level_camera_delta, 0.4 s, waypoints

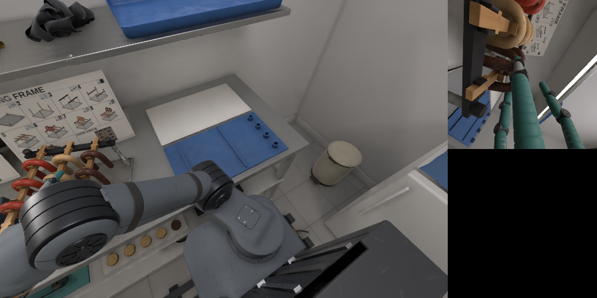R -417 453 205, -19 31 93, -88 -47 -2, 74. Base. Camera 668, 0 81 59, 100 0 0

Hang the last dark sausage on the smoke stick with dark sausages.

R502510499500501503495 B500500500
